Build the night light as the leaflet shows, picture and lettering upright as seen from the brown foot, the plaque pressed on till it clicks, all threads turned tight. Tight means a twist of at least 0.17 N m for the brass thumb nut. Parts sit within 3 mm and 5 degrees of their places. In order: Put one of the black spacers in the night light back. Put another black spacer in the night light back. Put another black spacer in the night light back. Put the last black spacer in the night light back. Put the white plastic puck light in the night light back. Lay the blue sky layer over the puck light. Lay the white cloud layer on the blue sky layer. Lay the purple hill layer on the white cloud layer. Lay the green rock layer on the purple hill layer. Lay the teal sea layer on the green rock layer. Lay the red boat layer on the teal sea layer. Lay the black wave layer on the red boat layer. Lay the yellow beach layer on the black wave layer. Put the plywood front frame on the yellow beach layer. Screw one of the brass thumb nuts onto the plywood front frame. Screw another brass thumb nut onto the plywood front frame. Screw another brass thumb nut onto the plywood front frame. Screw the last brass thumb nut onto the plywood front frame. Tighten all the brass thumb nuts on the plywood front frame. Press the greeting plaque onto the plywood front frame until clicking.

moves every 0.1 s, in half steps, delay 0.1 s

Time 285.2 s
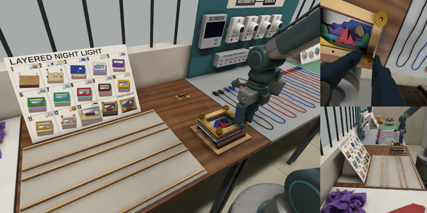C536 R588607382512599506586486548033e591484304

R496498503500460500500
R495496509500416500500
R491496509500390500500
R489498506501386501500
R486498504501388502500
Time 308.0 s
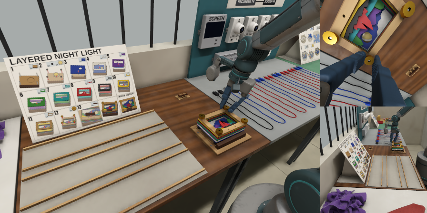C536 R572607403491599510430486570022e589487320

R506500502500574500500
R509500500502574501500
R508500501503570499500
R504500499500546498500
R502500498
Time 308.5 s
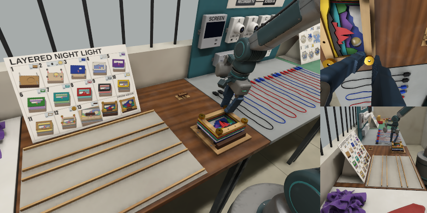C536 R574607404498599514487486598022e588487319

hold
hold
R504500498502532500500
R506500498502560500500
R508500496502572500500
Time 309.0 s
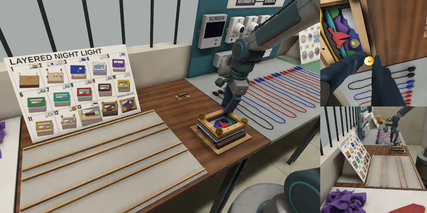C536 R574607404501599514502486599022e588487319

R507500495500574500500
R509500493500574500500
R507500495500570500500
R504500495502546499500
R502500496
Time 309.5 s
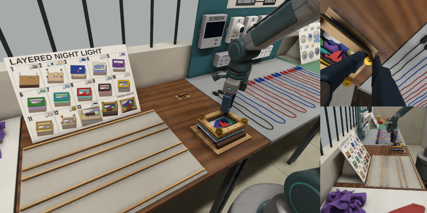C536 R576607403508599511555486582023e587487321

hold
hold
R502500496500502500510
hold
hold
R502500496499502499500
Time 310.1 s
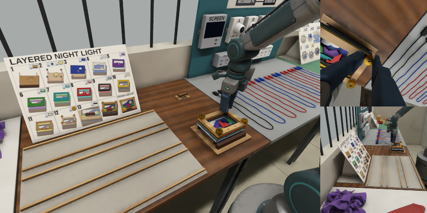C536 R576607403510599511566486574031e587487321

R499500496
hold
R500498497
R501496499
R503494500
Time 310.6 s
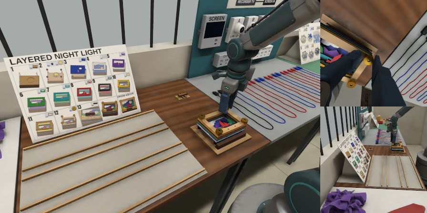C536 R577607403510599510567486573033e587488321

hold
hold
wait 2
R500476497
R497454497500496500500
R492454494501472501500
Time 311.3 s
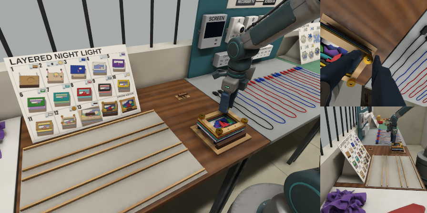C536 R577605403510599510567486573033e587487320

R486472491500444500500
R482488486498418501500
R476496484498400501500
R476500482501390502500
R474502480500388502500
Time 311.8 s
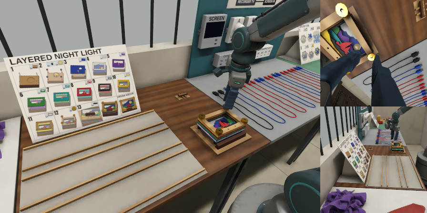C536 R573599401503599514517486597033e588486313

R475500481500388502500
R474500481500388502500
R474500479499388502500
R474502478499388502500
R473502478498388501500
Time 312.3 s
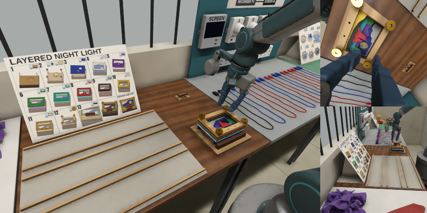C536 R566600396490599510426486565033e589485311

R476502477498388501500
R476500478499388503500
R478500478498388502500
R478500478498388502500
R479502479499388502500
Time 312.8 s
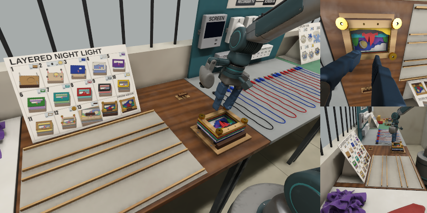C536 R560600391486599498403486480033e587486315

R480502479499388502500
R479502479500390500500
R480500480500390500500
R480500481498388501500
R481502482498390500500
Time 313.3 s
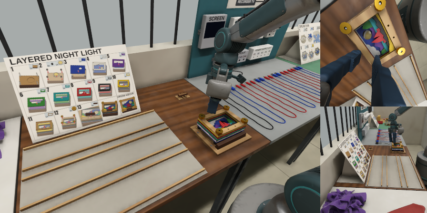C536 R554601386496599487476486404033e584487319

R481502483500394500500
R486502485500408500500
R490502488499426502500
R493510492499452502500
R495516494500474500500
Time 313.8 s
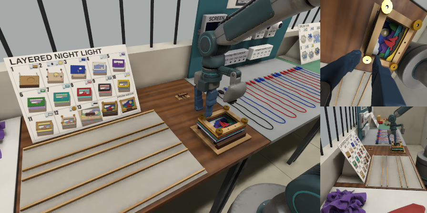C536 R549602382508599488560486421033e580487318

R496522499500490500500
R496520502500498500467
R499512501
hold
hold
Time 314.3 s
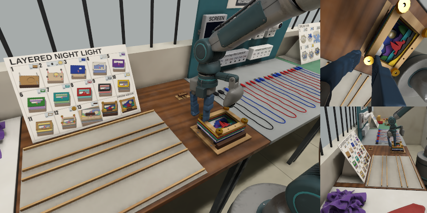C536 R548607382510599489569485429032e578488321

hold
hold
hold
hold
R499498496500544500500
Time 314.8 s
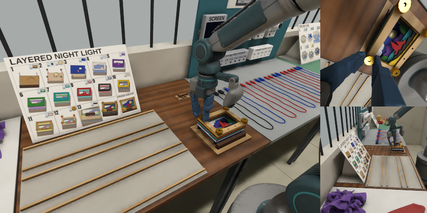C536 R547607382510599489569486429022e578488321

R493498493500588500500
R492498494500606500500
R491498496501608498500
R490498497501608498500
R490498499500608500500
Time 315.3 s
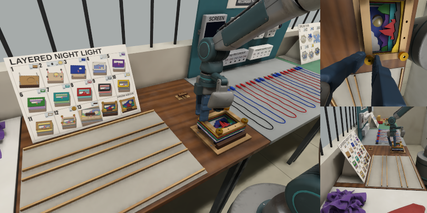C536 R545607381501599486507486401022e579488321

R490498501502606500500
R491498503502606499500
R492500507500608500500
R494500508500608500500
R495500509501608498500
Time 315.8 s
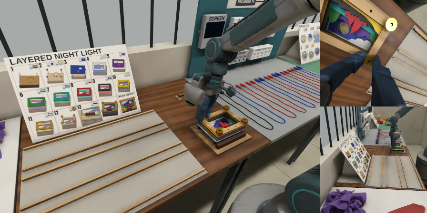C536 R543607382489599491422486440022e582487318

R497500510501608498500
R499500510502608499500
R501500510502606500500
R503500508500594500500
R504500505500582500500
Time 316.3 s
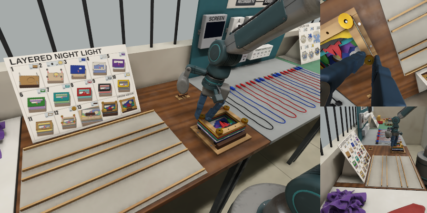C536 R543607385487599505406486531022e584486314

R505500504500576500500
R505498504502574499500
R506498503503574500500
R506498502502570501500
R504500500502546501500
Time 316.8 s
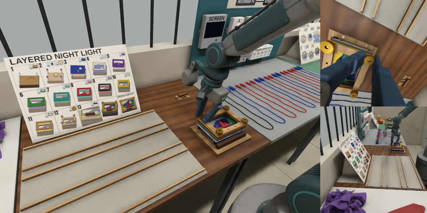C536 R544607387493599512447486584023e583486312

hold
R501500498500504500500
hold
hold
hold
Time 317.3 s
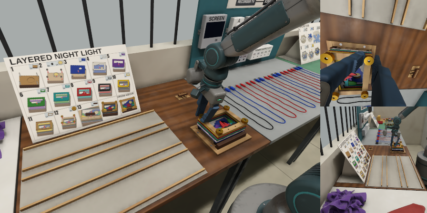C536 R544607387495599514466486593024e583486312

R504500500500530500500
R508500501500554500500
R506500500501542498500
hold
R500500498502502500500
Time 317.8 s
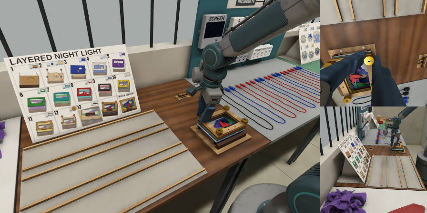C536 R545607388499599514490486599023e583486313

hold
hold
R500500500500498500510
hold
hold
hold
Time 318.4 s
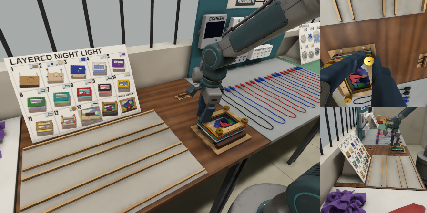C536 R545607388499599514491486599027e583486313

hold
R502496498
R502494500
R500494502
hold
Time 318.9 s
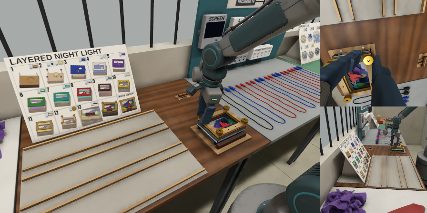C536 R545607388499599514491486599033e583486313

hold
hold
R502474498
R502454496500496500500
R505456490500474500500
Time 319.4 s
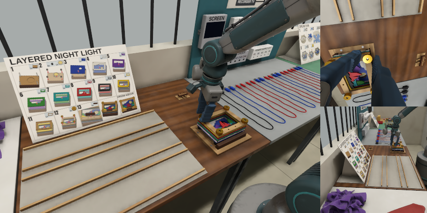C536 R545604388499599514490486599033e583486312

R508474485500444500500
R510488479500416502500
R510496474499398502500
R512500472499390502500
R512502471499388502500
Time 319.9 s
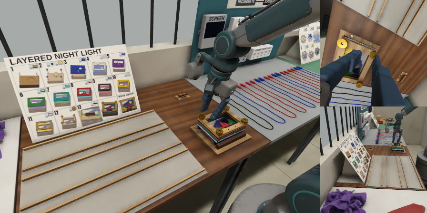C536 R547599383490599511432485572033e588485304

R514502470498388501500
R513502470500388500500
R513502469500388500500
R515502468498388500500
R518502470498388500500
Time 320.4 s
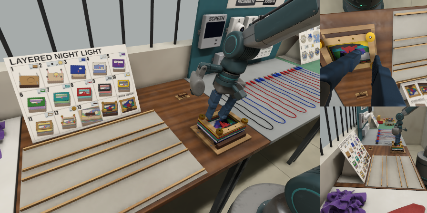C536 R550600376486599498403486479033e589484303

R518502472499388502500
R517502471499388502500
R518502471499388499500
R517502470499388498500
R518502472500390500500
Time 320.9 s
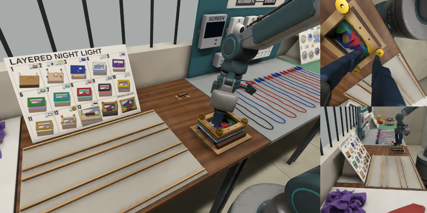C536 R555601369495599487468486406033e589485304

R519502473500390500500
R517502476498394500500
R514502480498408500500
R510504485500426500500
R507510488500452500500
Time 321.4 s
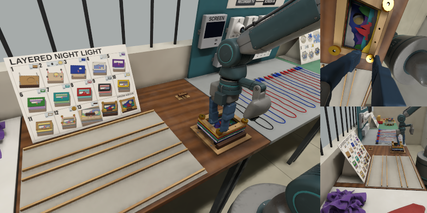C536 R559602363508599488556485418033e589484302

R506518492500474500500
R503522497500490500500
R499520501500498500467
R497510500500500500500
hold
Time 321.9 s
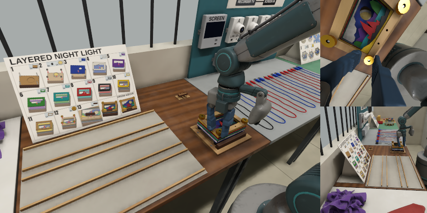C536 R559607362510599489570485430028e588484303

R500500500
hold
hold
R496500496500544500500
R493500493501588499500
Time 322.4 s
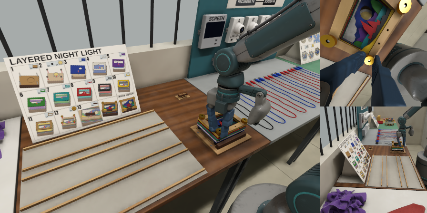C536 R559607362510599489568485428022e588484304

R489500494503608500500
R488500496502608501500
R488500499500608500500
R488500499500610500500
R488500501500610500500
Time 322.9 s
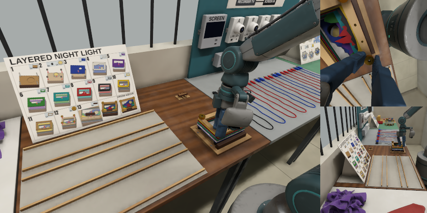C536 R556607361497599486480486403022e589484303

R490500503500608500500
R491500505500608500500
R492500506502608499500
R495500509501608498500
R497500510501608498500
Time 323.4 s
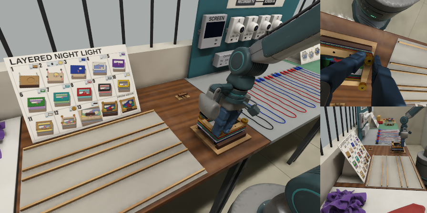C536 R554607363487599495408486463022e591484299

R499500510500610500500
R501500510500606500500
R503500508502594500500
R504500505502582499500
R504500504500574500500
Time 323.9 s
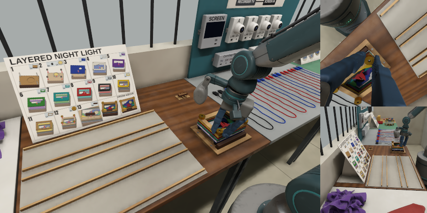C536 R554607366488599508415486551022e593484294

R505500504500574500500
R506500503500574500500
R506500502503570500500
R504500500502546501500
R502500501502520501500
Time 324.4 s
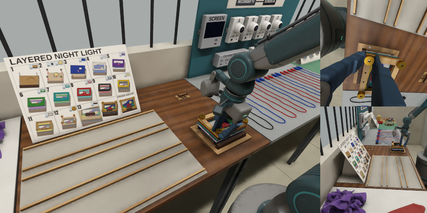C536 R556607367495599513460486591022e594484293

hold
hold
R504500500500532500500
R506500500500556500500
R504500499500544500500
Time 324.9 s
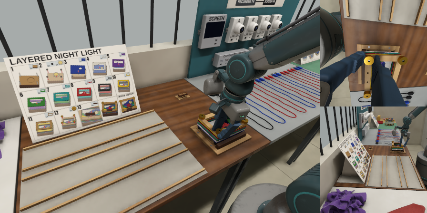C536 R556607367497599513477486596024e594484293

R502500498
R502500498502504500500
hold
hold
R502500498500500500510
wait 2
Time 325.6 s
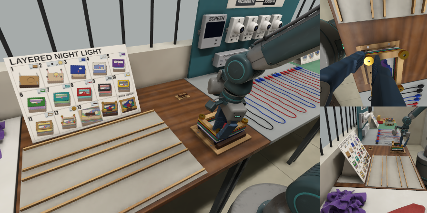C536 R556607367499599514489486598024e593484294

hold
hold
R502496500
R502494502
R500494502
hold
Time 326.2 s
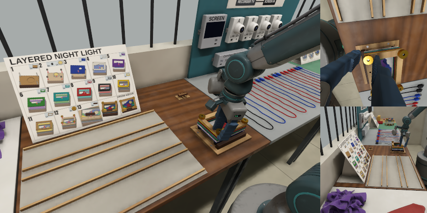C536 R556607368499599514490486598034e593484294

hold
hold
R500474498
R498454504500498500500
R479460530502480500500
R459482562500462500500
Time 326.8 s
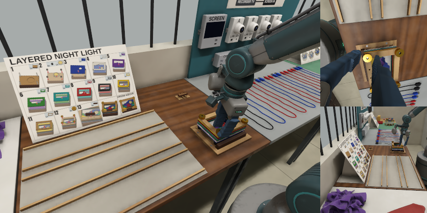C536 R556602368499599514489486598034e595484291

R446502582500450500500
R444514583500448500500
R460520558500462500500
R480524528501480503500
R495522504
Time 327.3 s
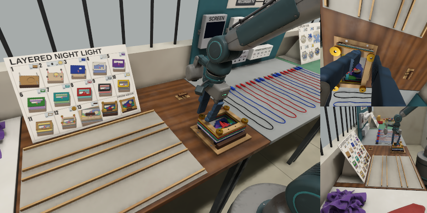C536 R544603386495599512453487587034e585485309

R503520495502498501466
R503512495
hold
hold
hold
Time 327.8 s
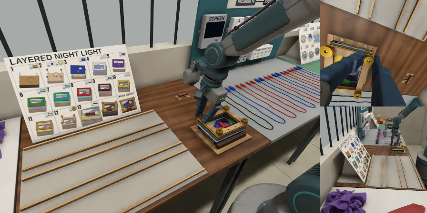C536 R543607387493599512450486585023e583486312

hold
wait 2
R506500501500546500500
R511500502500588500500
R513500501500596500500
R511500498502584499500
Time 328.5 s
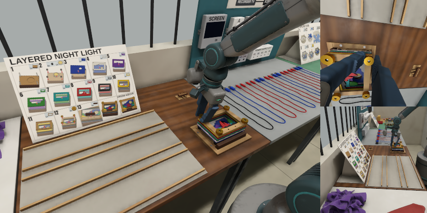C536 R544607387497599514477486596023e583486312

R510500497502578498500
R510500495502576498500
R509500494500574500500
R509500495500570500500
R506498495500548500500
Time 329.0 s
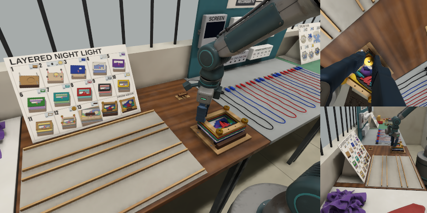C536 R547607387507599513545486588022e581486314

R502498496502522499500
hold
R500500497500504500500
hold
R500500497500502500510
hold
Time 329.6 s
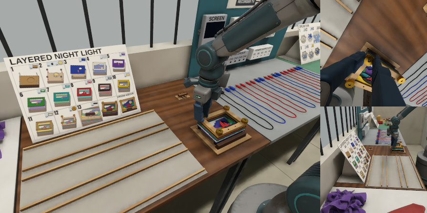C536 R547607387509599511562486577023e581487315

hold
hold
R500498497
R502496499
R503494500
hold
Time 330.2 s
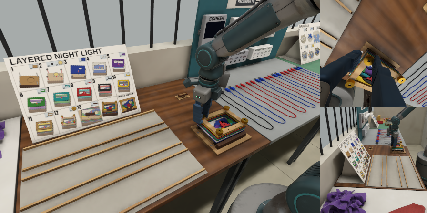C536 R547607387510599511563486576033e581487315

R503494500
hold
hold
R502478499
R502458496500496500500
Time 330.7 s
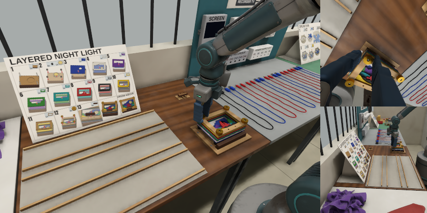C536 R548607387509599511563486576033e581486314

R506456485500478500500
R510472471500454500500
R517492458500426500500
R520504447498404501500
R521510443498398501500
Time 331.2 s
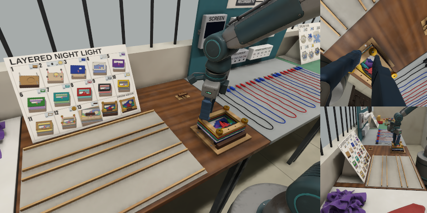C536 R549599382506599513536485592033e587485304

R520510443498400502500
R516508452500414502500
R513508462500432500500
R509514475500458500500
R505522485498480499500
